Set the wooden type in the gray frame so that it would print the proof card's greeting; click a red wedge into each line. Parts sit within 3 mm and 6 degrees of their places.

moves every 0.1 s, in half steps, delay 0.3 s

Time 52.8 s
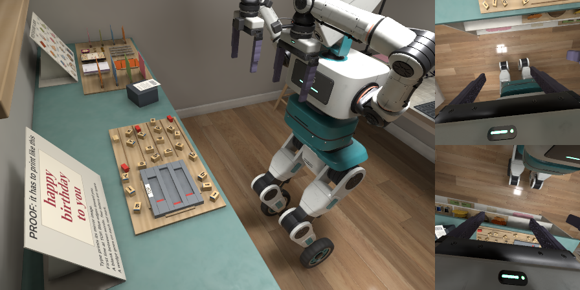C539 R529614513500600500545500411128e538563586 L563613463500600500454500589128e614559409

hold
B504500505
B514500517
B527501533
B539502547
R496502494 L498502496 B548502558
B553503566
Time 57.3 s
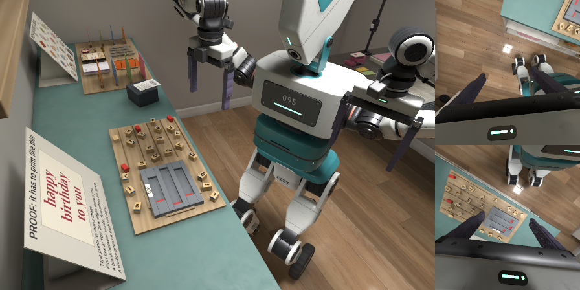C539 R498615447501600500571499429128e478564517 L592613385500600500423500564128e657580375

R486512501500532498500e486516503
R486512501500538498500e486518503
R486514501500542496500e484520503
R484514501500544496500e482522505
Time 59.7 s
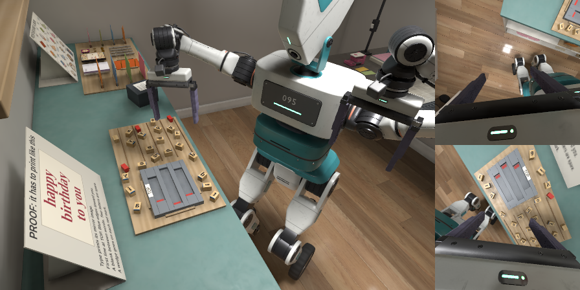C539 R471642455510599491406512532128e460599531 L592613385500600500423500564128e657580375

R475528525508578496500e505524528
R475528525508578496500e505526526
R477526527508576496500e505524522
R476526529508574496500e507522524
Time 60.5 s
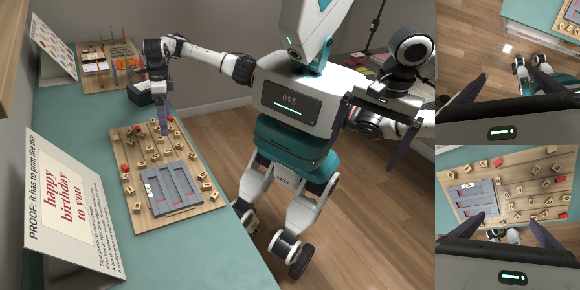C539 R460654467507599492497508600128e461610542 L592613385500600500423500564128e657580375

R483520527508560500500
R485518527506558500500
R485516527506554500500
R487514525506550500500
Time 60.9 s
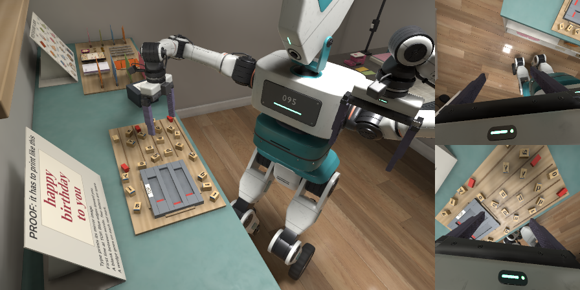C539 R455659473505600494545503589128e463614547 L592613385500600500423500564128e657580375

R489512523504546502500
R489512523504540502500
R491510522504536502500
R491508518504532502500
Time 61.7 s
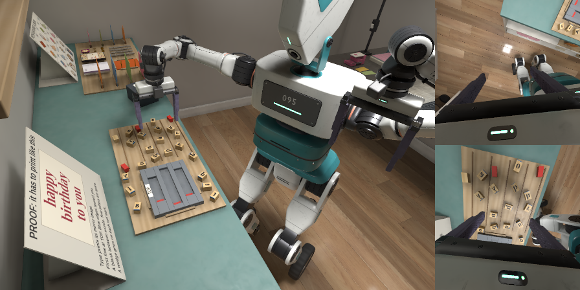C539 R450665483501600499591500541128e467617554 L592613385500600500423500564128e657580375

R498502506502508500500
R498502502502504500500
hold
R500500500
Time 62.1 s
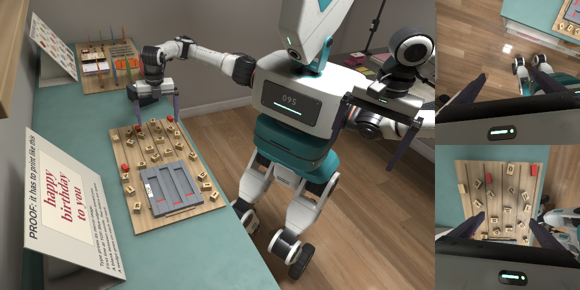C539 R450666485500600500596500529128e469618556 L592613385500600500423500564128e657580375

hold
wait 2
R500506500498500500494
R502518498498500500460
R502540498500500500460
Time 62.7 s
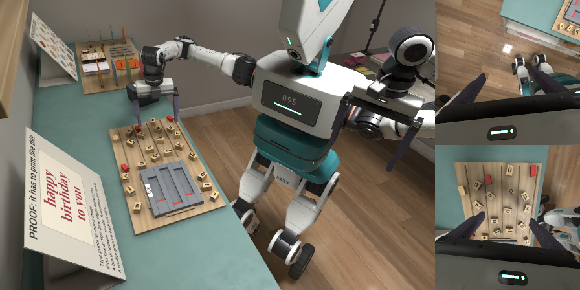C539 R449666486500600500596500528128e468617556 L592613385500600500423500564128e657580375

R502556496500500500460
R500560496500500500460
R500554498500500500460
R500534500500500500465
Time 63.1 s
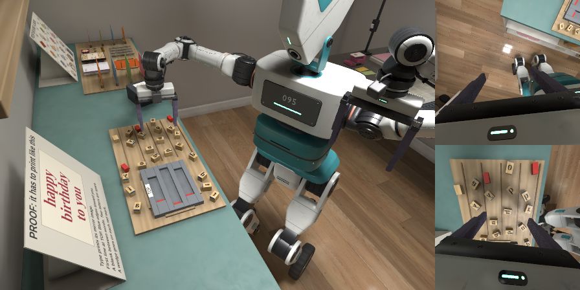C539 R450670485500600500596500528118e469618556 L592613385500600500423500564128e657580375

R500516500
R500510498
R502512500
hold
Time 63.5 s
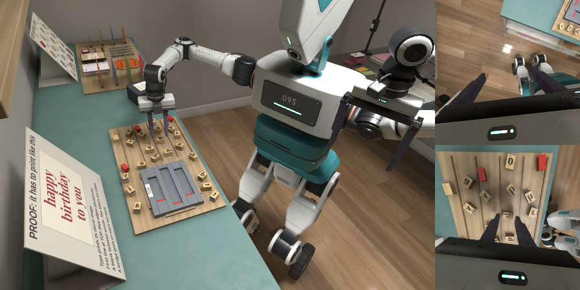C539 R450682485500600500596500528042e470619557 L592613385500600500423500564128e657580375

R500502500
hold
hold
R500518500500498500500
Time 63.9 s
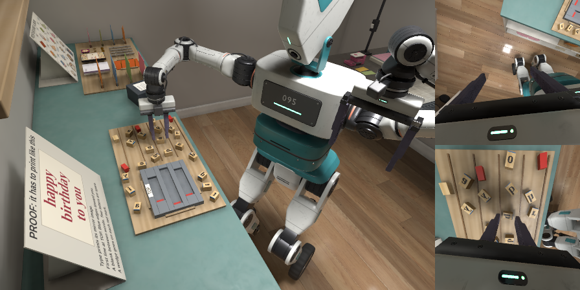C539 R450683485500600500596500528042e470619557 L592613385500600500423500564128e657580375

R500532502500498500460
R500524502500498500460
R500506500500500500460
R500500500500500500500
R500500500500500500470
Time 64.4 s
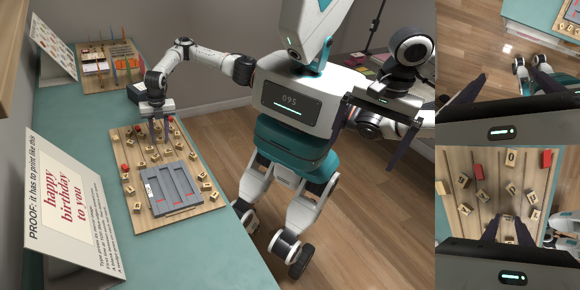C539 R450688485500600500596500529042e470619557 L592613385500600500423500564128e657580375

hold
R500496500
R500484500
R500468498
R501452490
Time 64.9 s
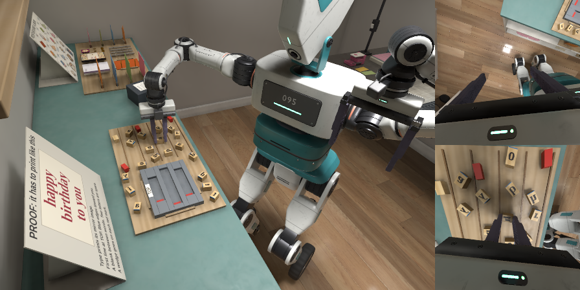C539 R450688485500600500596500529029e470619557 L592613385500600500423500564128e657580375

R501446474500498500500
R503456446500496500500
R504472418500494500500
R505488398500494500500
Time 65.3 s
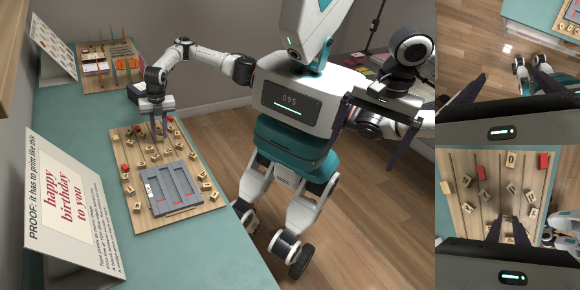C539 R450683485500600500596500529029e469619557 L592613385500600500423500564128e657580375

R504496388500494500500
R504500384500492500500
R506500386498492500500
R506502388498494502500
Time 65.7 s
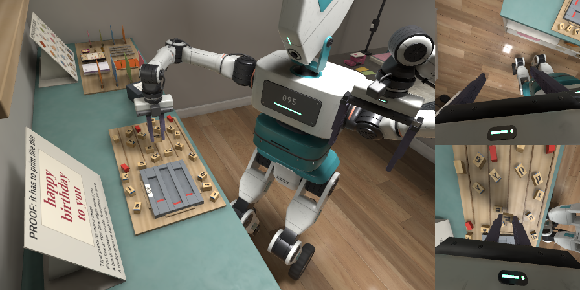C539 R450675468500600500595500532029e460616542 L592613385500600500423500564128e657580375

R505504394498494502500
R504508414498494502500
R501512438
R500512468498498500500
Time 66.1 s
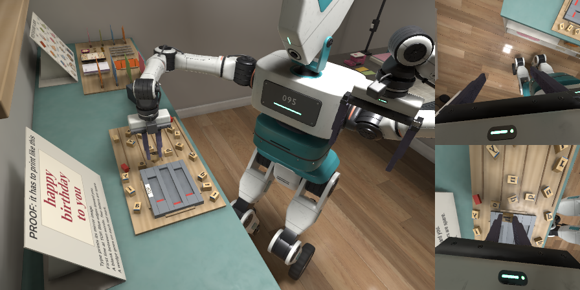C539 R451675443501600501593499537029e454615517 L592613385500600500423500564128e657580375

R499510490
R498510498
R500512500
R500508500
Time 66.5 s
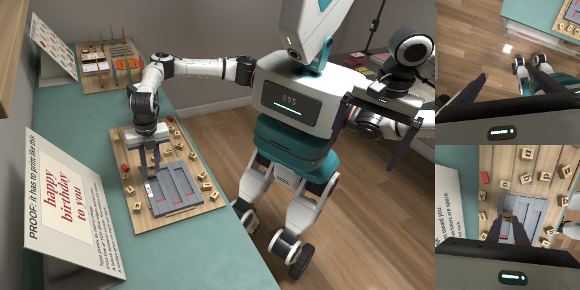C539 R452677429500600501592499540029e454615503 L592613385500600500423500564128e657580375

hold
hold
hold
hold
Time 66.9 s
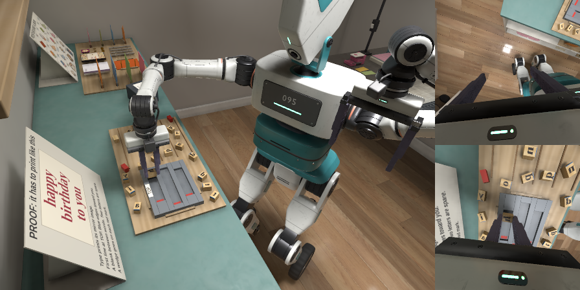C539 R452679428500600500591500540029e454616503 L592613385500600500423500564128e657580375

R500512500
R500524502
R500526502
R500522500
R500518500
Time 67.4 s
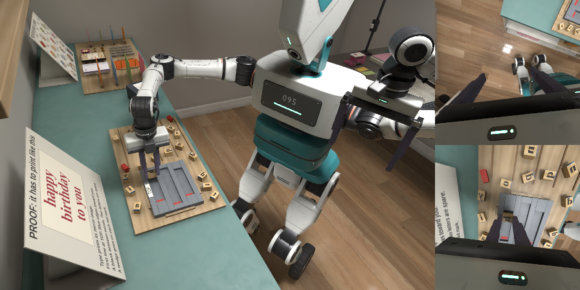C539 R452680428500600500592500540029e454616503 L592613385500600500423500564128e657580375

R500514502
R498510504
R498504504500500500510
R498500502500500500509
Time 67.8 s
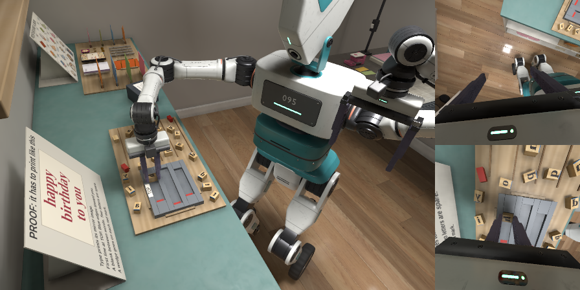C539 R452685429500600500591500540029e454618504 L592613385500600500423500564128e657580375

hold
hold
hold
hold
hold
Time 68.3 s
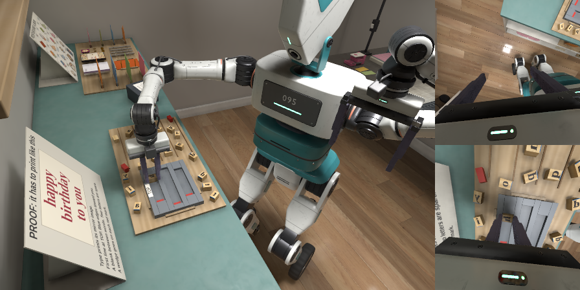C539 R452686429500600500591500541029e454619504 L592613385500600500423500564128e657580375

hold
R500492500
R500482498500498500500
R498472492500492500500
R497468484500480500500
R492474464500458500500
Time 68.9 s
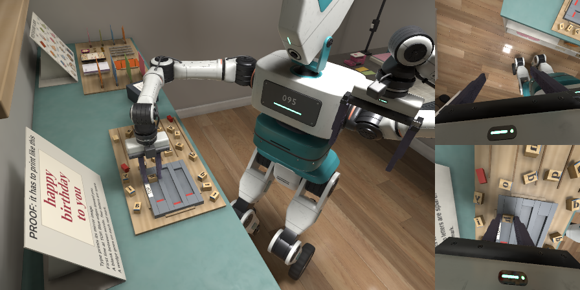C539 R451685429500600500591500540038e454619504 L592613385500600500423500564128e657580375

R485486443500436500503
R482494429500422500500
R482498423498414502504
R482502421498412502500
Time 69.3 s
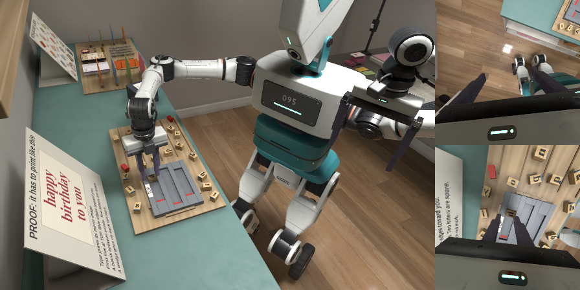C539 R450679425500600500583500556038e455617500 L592613385500600500423500564128e657580375

R480504425498416502500
R483510439498434502500
R488516457498452502500
R493516476498474502500
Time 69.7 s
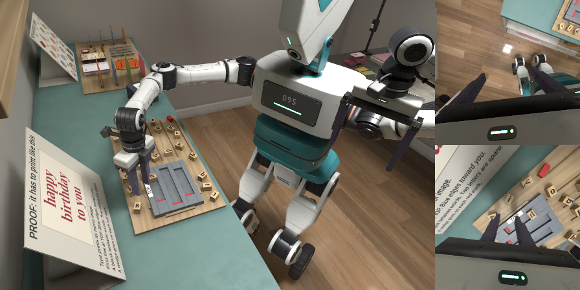C539 R447678411501600500542499591042e459616483 L592613385500600500423500564128e657580375

R497514490500490502500
R498512498
R500512500
hold
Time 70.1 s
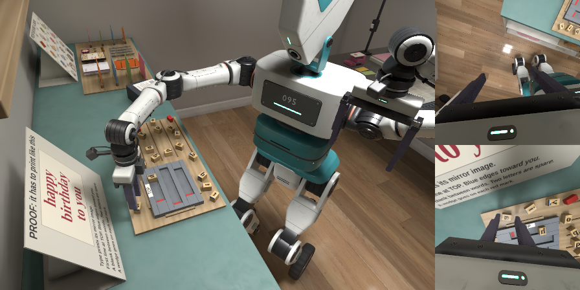C539 R444681399501600500498500600042e464617471 L592613385500600500423500564128e657580375

hold
hold
R500518500
R500532500500500500460
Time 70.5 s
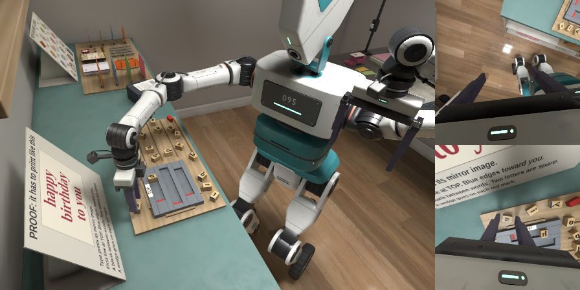C539 R444683399500600500497500600042e464618471 L592613385500600500423500564128e657580375

R500526500500500500460
R500506498498500500460
hold
R500500500500500500466
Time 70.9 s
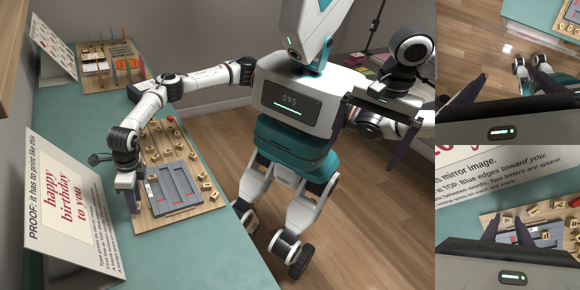C539 R444687399500600500497500600042e464620471 L592613385500600500423500564128e657580375

hold
R500498500
R500486502
R500470502
